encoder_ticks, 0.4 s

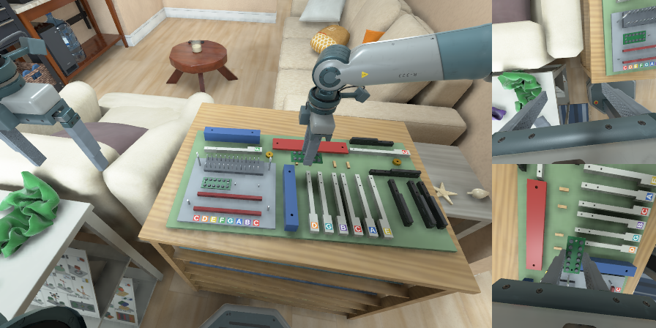R joints 104 30 -112 106 -82 73 -17, 577 -129 107, 0 -1 -100, -100 0 0, 39. L joints 114 78 -95 133 -74 100 -124, 395 400 236, 0 0 -100, 0 -100 0, 128. Torso joints 666. Base. Camera 131 8 586, 64 6 -77, 9 -100 0
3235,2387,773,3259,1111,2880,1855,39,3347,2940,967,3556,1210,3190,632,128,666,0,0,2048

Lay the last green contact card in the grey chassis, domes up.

3222,2234,794,3267,1110,2858,2014,29,3346,2940,967,3557,1209,3189,632,128,666,0,0,2048
